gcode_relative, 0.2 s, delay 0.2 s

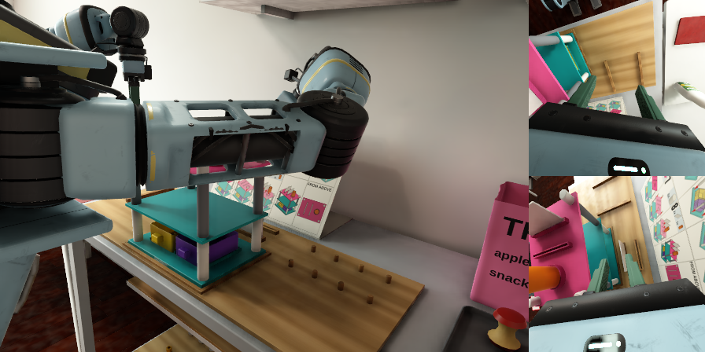R 598 -126 255, -15 58 -80, 98 -2 -20, 30. L 464 221 297, -1 0 -100, 48 87 -1, 70. Base. Camera -61 -621 417, 76 58 -29, 62 -78 5

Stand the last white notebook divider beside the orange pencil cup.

T1 G91 G1 X-5.9 Y1.0 Z-47.6
